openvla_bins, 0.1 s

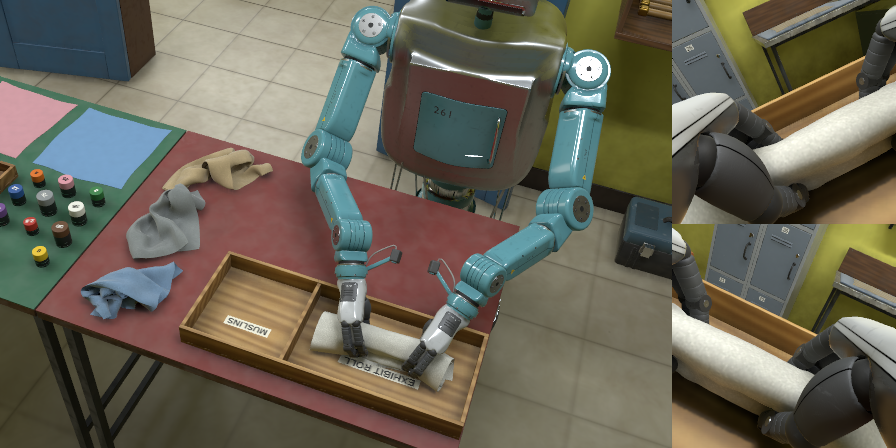R 56 244 1515, 23 87 43, -33 49 -81, 16, tips 15 32 123, 21 63 125, 4 64 125. L 148 271 1495, -47 66 58, 32 -49 81, 15, tips 15 -35 123, 21 -64 125, 4 -66 125. Base. Camera 2025, 6 -71 -70

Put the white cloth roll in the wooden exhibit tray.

128 128 128 131 129 128 3 128 128 128 128 128 128 128 128 128 128 128 128 131 130 126 0 128 128 128 128 128 128 128 128 128 128 128 128
